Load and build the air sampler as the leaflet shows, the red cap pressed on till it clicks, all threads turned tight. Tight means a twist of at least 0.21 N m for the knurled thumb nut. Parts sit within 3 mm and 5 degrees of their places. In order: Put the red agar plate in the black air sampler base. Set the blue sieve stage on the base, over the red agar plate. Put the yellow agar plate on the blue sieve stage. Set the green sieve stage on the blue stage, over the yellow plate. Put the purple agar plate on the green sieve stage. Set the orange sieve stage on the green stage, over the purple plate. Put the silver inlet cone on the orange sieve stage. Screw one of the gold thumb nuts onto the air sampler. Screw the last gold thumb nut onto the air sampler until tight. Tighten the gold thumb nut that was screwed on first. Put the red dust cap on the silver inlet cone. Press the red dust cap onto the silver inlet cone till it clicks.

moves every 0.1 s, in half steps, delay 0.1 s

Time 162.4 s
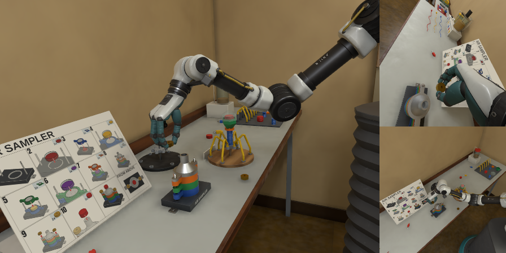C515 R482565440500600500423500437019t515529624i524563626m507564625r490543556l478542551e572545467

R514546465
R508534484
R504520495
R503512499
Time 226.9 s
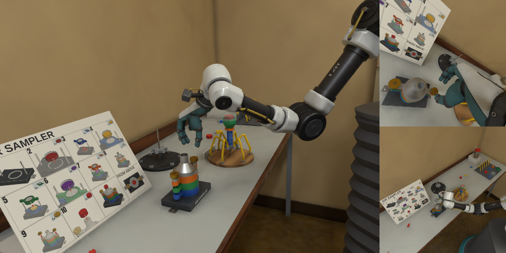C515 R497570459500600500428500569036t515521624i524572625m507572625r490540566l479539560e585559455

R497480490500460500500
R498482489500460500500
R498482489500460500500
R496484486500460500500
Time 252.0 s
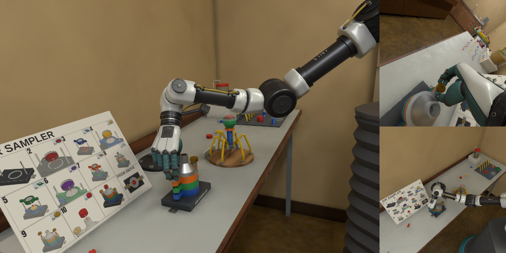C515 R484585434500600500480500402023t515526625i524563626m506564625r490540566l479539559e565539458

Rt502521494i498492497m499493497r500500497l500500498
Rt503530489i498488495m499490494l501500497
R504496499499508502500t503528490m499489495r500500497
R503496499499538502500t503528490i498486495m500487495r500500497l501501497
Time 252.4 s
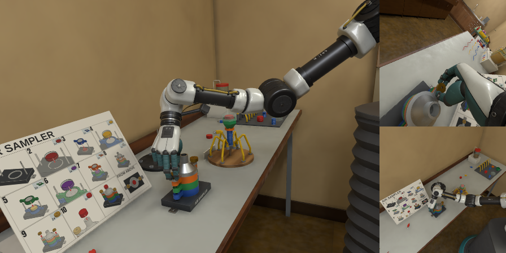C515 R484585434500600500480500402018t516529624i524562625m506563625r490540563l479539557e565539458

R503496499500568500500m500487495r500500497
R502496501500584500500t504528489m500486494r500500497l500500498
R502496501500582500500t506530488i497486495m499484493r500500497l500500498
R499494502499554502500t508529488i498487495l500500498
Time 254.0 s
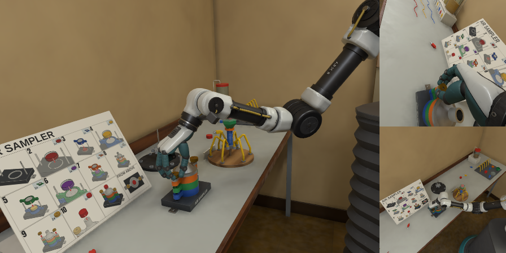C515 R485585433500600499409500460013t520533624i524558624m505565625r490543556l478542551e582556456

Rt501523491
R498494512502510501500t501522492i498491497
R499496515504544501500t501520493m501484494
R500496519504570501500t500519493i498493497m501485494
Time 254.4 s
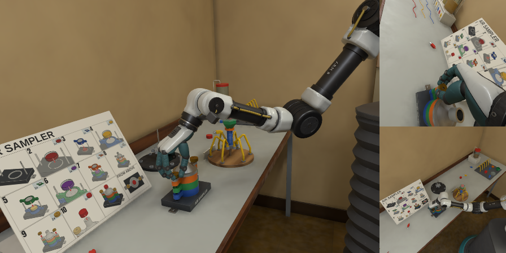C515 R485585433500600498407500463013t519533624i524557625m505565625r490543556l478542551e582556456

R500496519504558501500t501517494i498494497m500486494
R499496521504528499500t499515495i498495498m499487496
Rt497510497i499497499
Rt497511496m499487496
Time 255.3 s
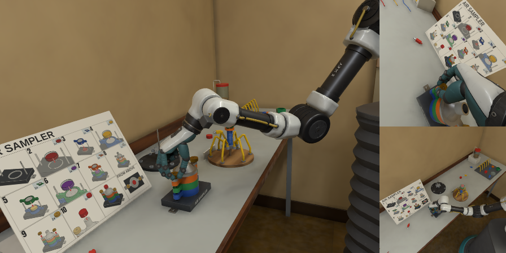C515 R485585433500600498400500493011t521536623i525556624m507568627r490543556l478542551e585559449

Rt496492501i500507499m499505499r500499502l500499502
Rt492491501i497507499m499503499r500499504
Rt492492500i496505499m499499499r501497505l501498506
R503496497t496496501i497503500r500499506l501499503
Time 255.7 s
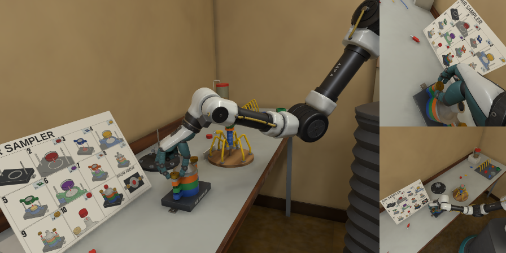C515 R484585436500600500400500494028t519527624i526569625m507573626r490542558l478541552e585558451

R503496491500472500500t499499500i499501500r500500504l501497504
R503496486500430500500i500499501m500499500r500501503l501499503
R501496490500402500500r500500502
R501496496500394500500r500500502
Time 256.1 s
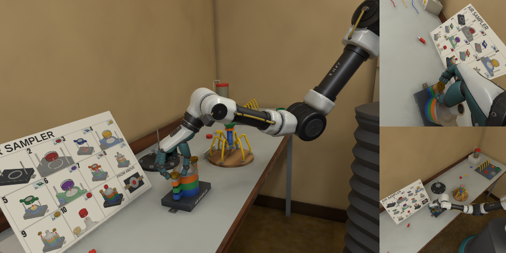C515 R485585435500600500403500474032t515523624i523571625m506570625r490541564l479538557e584557454

R502496501500396500500l500500501
R500494500497398501500r500500501l500500501
R501496498497402501500t499500500
R501496498498408499500
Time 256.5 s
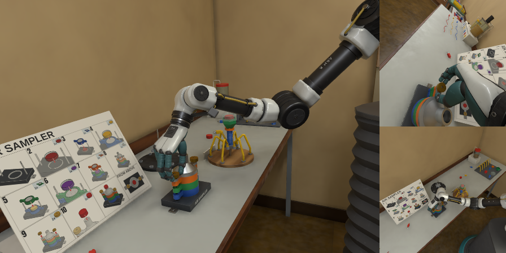C515 R484585434500600501444501417031t516524624i523570625m506570625r490541565l479539559e574549461

R503496499500426500500t499509500i501495500m500495500
R503496499500460500500
R504496499500486500500t500504500i500495500m500495500
Rt499498500i500494500m500495500
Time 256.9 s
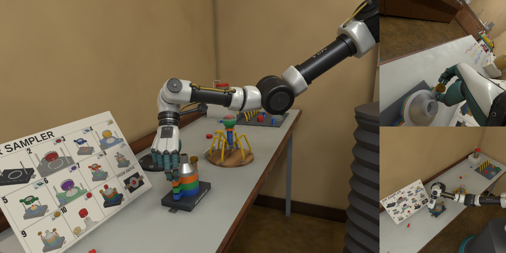C515 R484585434500600500489500401024t516527625i524566626m506566625r490541566l479539559e562536457

Rt500504499i499497500m500498500
Rt501518495i499493498m500494497r500500498l500501498
Rt503531489i498489496m499490495r500500497l501500497
Rt504534486i498486495m499487494
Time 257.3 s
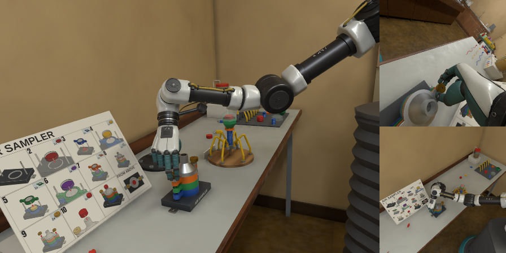C515 R484585434500600500490500400021t515527625i524563626m506564625r490541565l479539559e562536456

R503496499499514502500t504533486i498484494m499486494r500500497l501500497
R503496499499546502500r500500497
R503496499500572500500t505532487i497484494m500486494l500500498
R503496497500584500500t506531487r500500497l500500498
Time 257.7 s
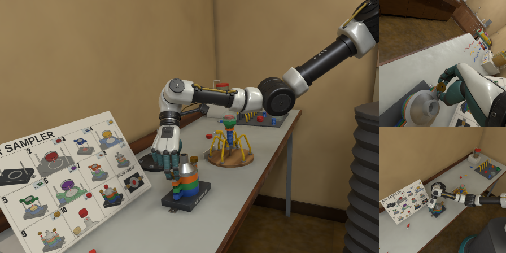C515 R484585435500600500478500402018t513531624i525563625m506564625r490540562l479539555e565540459

R503494499499576502500t510529489i497487495l500501498
R501494498499546502500t512528490i497488496m499486494r500501497l500501498
Rt515526490i497490496l500501498
Rt514525491i497492497r500501498
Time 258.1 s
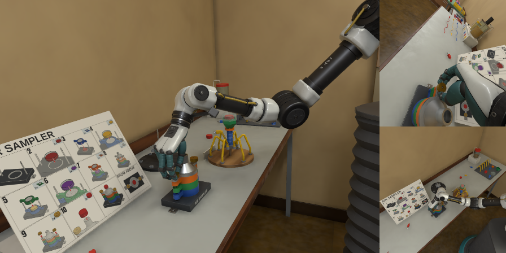C515 R485585434500600500436500423017t509531624i525561625m507566625r490541559l479540553e576550461

Rt508524491m499486494l500501499
R497494503500504500500t507526490i498492497m499485494r499501499
R498496506500532500500i498491497l500501499
R497496508502566501500
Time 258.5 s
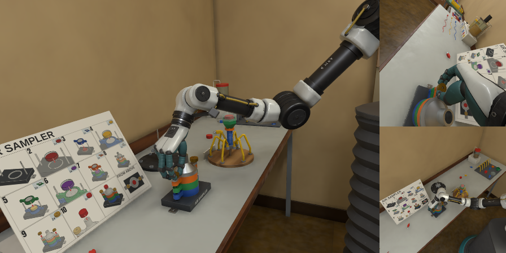C515 R485585434500600500435500424017t515531624i524561625m507565625r490542557l478541551e576551461

R497494508502564501500t507527490r500501499
Rm498483493
R495496509502512501500t512526490i498492497
hold
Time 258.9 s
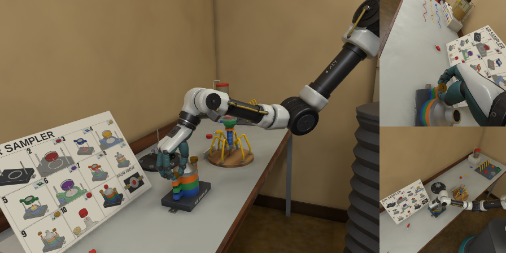C515 R485585434500600499414500449018t511531624i524560624m508567626r490543556l478542551e581555458

Rt512525491i498492497
R497496508502516501500
R500496506502552501500m499485493
R501496504502570501500
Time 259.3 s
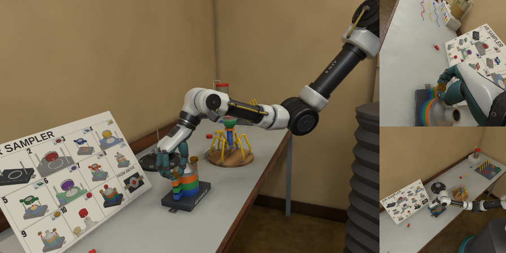C515 R484585434500600499412500453018t513531624i525561625m507565625r490543556l478542551e581555458

R501496503502550501500t512524491i496488496m499486494
Rt512525491i496486496
Rt512526490i496484495m500491496
hold
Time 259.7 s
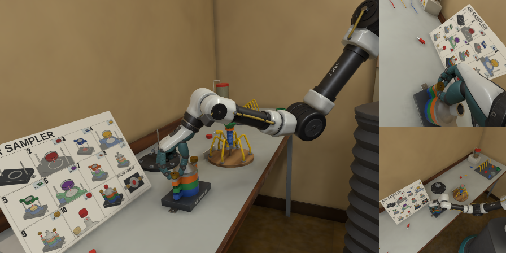C515 R484585435499600499401499483017t513531624i525565626m506561624r490543556l478542551e584558452

Rt512525490
hold
Rt508515495i497490497m500495498
Rt501503500i500498500m500499500
Rt500498500i500502500m500502500
Rt500497500i500504500m500503500
Rt501492500i500508500m500508500r500499501l500499501
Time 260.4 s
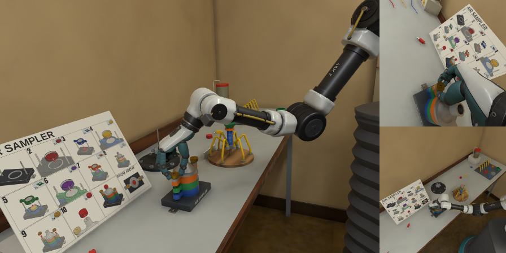C515 R484585435499600500401499483020t512529624i526566626m506563624r490543556l478542551e584558452

Rt502491500i499507500m500510501r500497503l501497503
Rt502494500i499503500m501510501r500498506l500499504
Rt502498500i499500499m500503501r500499504l500499503
R504492501m500499500r500500503l500500506
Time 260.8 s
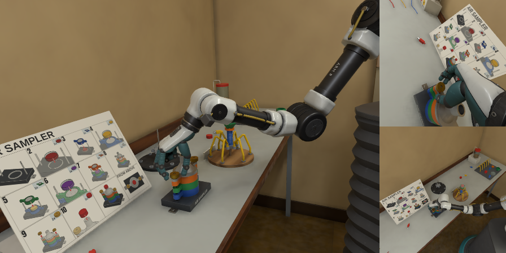C515 R484585435500600500401500483037t514521624i525573626m506573625r490540559l478539553e584558452

R504480501r500500502
R502460501i499500500r500500502l501500504
R502434501500502500500r500500502
R501414509498508499500r500500502
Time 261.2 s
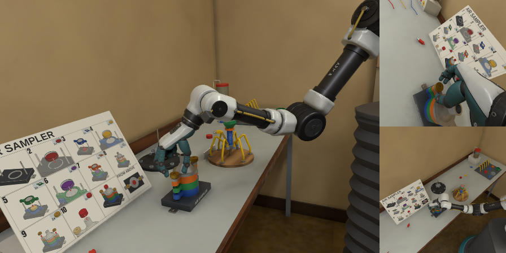C515 R484582435500600500401500483036t515521624i524572625m506572625r490540563l478539559e583557452

R497408528494520498500i500499500r500500502
R493416551490530499500r500500502
R489426568485536499500
R488442583485538501500
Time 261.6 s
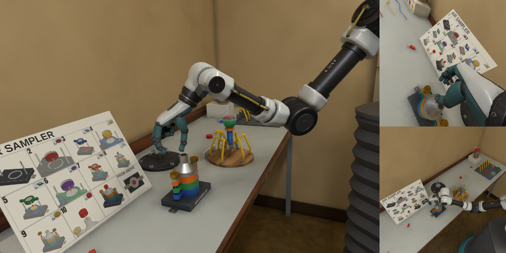C515 R483565440500600496400500495035t515521624i523572625m506572625r490540565l479539559e578553456

R485458599485540501500
R484478609487538502500
R483488617489536502500
R482496619488534504500
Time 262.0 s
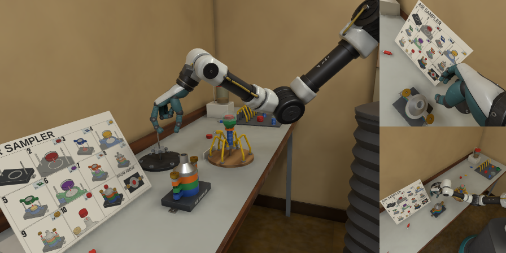C515 R480557459497599486402500522035t515521624i524572625m506572625r490540566l479539559e576547471

R482496621489536507500
R482496621489536507500
R482496619489534507500
R484496615489534507500
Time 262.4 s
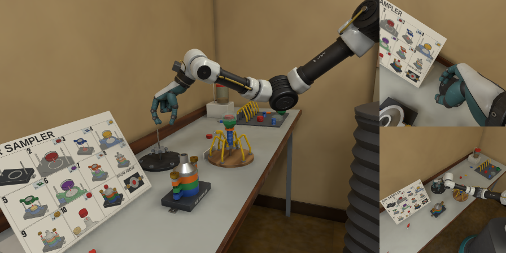C515 R476557483489597480411500545035t515521624i524572625m506572625r490540566l479539559e578541488

R486496607491532507500
R488496591492526506500
R492496565494520504500
R495496539497512503500
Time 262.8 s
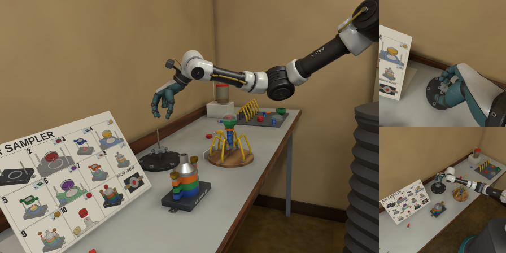C515 R472557505481595476422500563035t515521624i524572625m506572625r490540566l479539559e579534497

R499496515
hold
hold
hold
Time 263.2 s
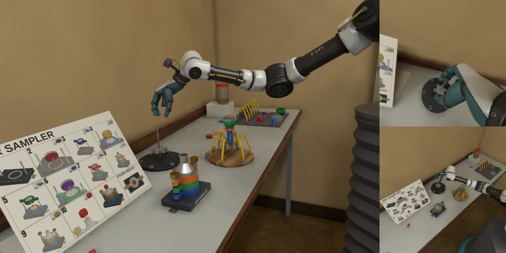C515 R471557510478594475425500567035t515521624i524572625m506572625r490540566l479539559e579532498

B504496492
B512489475
B520480458
B525476450
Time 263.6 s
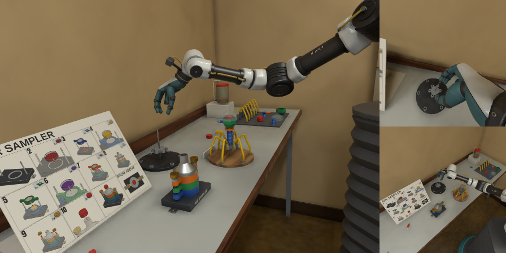C515 R473556520477594477429499570035t515521624i524572625m506572625r490540566l479539559e579532501

B524477453
B518483465
B508492483
hold
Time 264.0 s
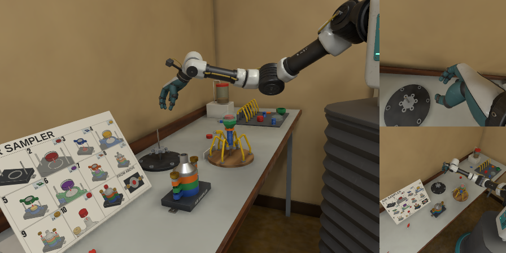C515 R474558547475594479438501578035t515521624i524572625m506572625r490540566l479539559e580532515

hold
hold
hold
hold
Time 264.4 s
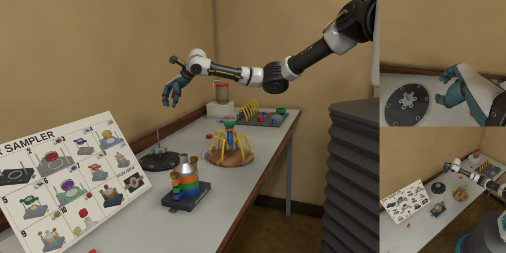C515 R477556545474594480438500578035t515521624i524572625m506572625r490540566l479539559e581532516

hold
hold
hold
hold
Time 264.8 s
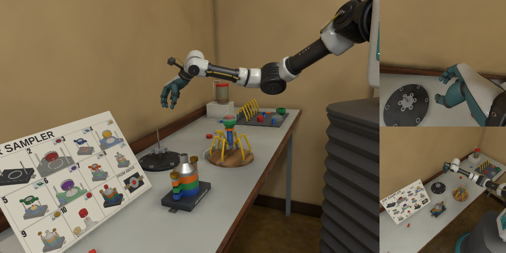C515 R476557546474594480438500578035t515521624i524572625m506572625r490540566l479539559e580532516

hold
hold
Rt500498501i500505501m500497499
Rt500488502i498515502m499484489
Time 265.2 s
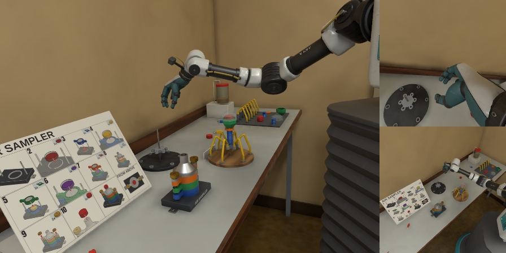C515 R476557546474594480438500578035t515521624i524572625m506572625r490540566l479539559e580532516

Rt500476501i495525501m499473470
Rt500472498i493527498m500477458
Rt500477496i494519496m501488463
Rt500487497m501498478
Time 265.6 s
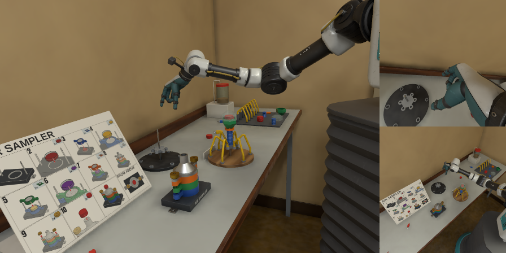C515 R476557546474594480438500578061t515496625i518600626m505544589r490540566l479539559e580532516

Ri498503499
hold
hold
R509502505500504500500t500512502i500488501
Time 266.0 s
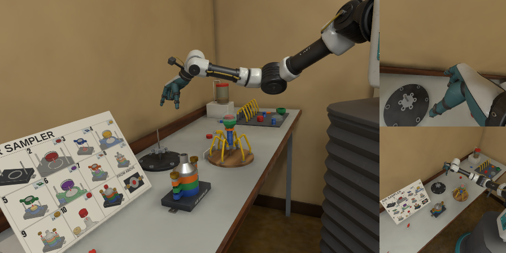C515 R476557546474594480438500578072t515487623i515604624m506544575r490540566l479539559e580532516

R517510512500510500500i500488501
R529524527499518502500t500515501i500487501
R541534542499526504500t500511500i500490500
R553544554499534504500t500509500i500489500
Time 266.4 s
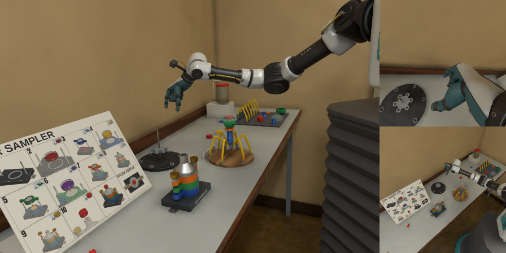C515 R479561550472594482445500584051t515501625i515591626m506544575r490540566l479539559e583533518

R561548561501538504500t500511500i500490500
R565550563500538506500t500508500i500495500m500500499
R568546561501538509500t500501500i500498500
R570542562501538511500t500502500
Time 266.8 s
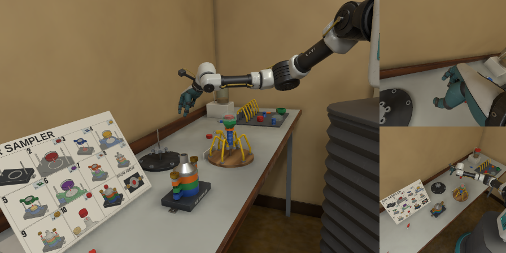C515 R491571563465593489468499595034t515513625i515580626m506544574r490540566l479539559e595532525

R572540561502538511500t500507499i500490499
R576538562502538513500t501519497i502479496m500500497r500500497l500500497
R579536559503536516500t500503500i500497500m500500501r500500501l500499500
R582534556502536520500t500495501i500509501r500500501l500500501
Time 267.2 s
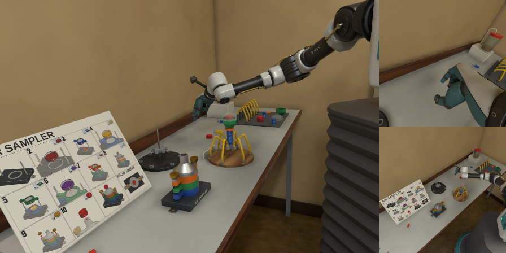C515 R505580576456590501493496600017t516523623i516566624m506544572r490540564l479539558e606526531

R586534551501534522500t499490501i498514502m500500502
R587538543498532523500i499507500
R585542536495528521500
R560546523494520517500
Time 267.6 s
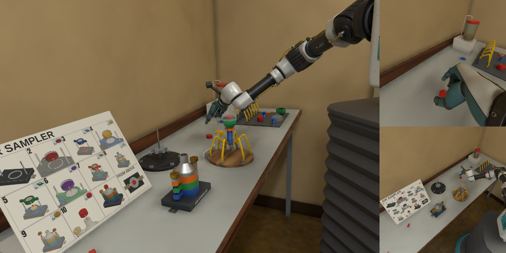C515 R521588586445582512516496599032t515515624i515579625m506544574r490540566l478539560e614515537

R530550512497512509500
R506548502
R497538497499502502500
R495524496
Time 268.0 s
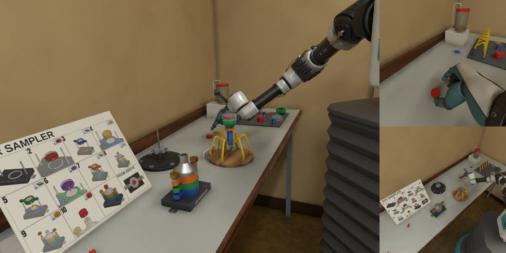C515 R526597589441579514523500597032t515514624i515579625m506544574r490540566l478539560e619526533

R497514497
R499504497
hold
hold
